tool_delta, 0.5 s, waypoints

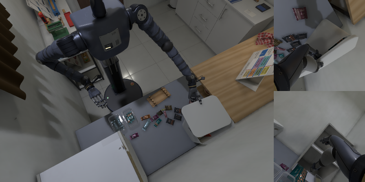R -263 938 328, 45 62 -64, 43 -78 -45, 96, tips 15 -12 123, 21 106 124, 4 106 125, -13 107 122, -28 104 102. L 460 1056 358, 24 -19 -95, -4 -98 18, 2, tips 15 -35 123, 23 -52 125, 5 -52 124, -10 -43 56, -22 -42 51. Base. Camera 1274, -3 91 41, 100 3 0

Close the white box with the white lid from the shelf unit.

R500500500t500500500i500500500r500500500 L491495501497507499498t503467484i497516493m500514492r500501500l500500500
